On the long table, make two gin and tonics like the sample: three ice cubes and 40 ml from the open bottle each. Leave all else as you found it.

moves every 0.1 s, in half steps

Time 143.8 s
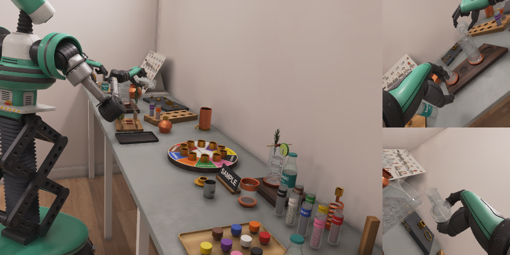C518 R438601760559560554520424562048t515513624i524576625m507576625r490543556l478542551e423611637 L369609791525597505405526481040t515481624i524425625m506425625r490460566l479461560e265583741

R499516498507500534500e496502498
R497508500506500533500t502531493i499488498m499485495
R497502500506500533500
R494502499505500535500
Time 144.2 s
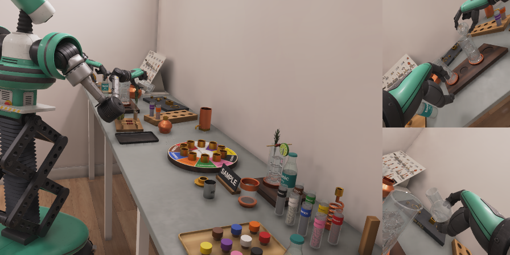C518 R437604760542570557540429558048t515513624i524576625m507576625r490543556l478542551e422612637 L369609791525597505405526481040t515481624i524425625m506425625r490460566l479461560e265582741

R493502500505500535500
R493500500505500531500
R494498499503500518500
hold
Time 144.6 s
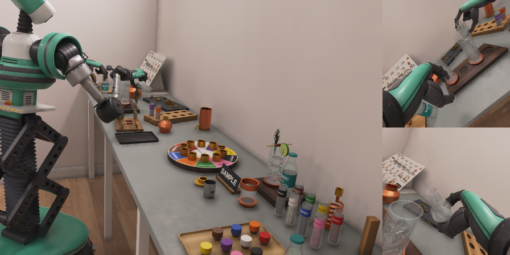C518 R435605760526576560554438556048t515513624i524576625m507576625r490543556l478542551e420613638 L369609791525597505405526481040t515481624i524425625m506425625r490460566l479461560e265582741

hold
hold
hold
hold
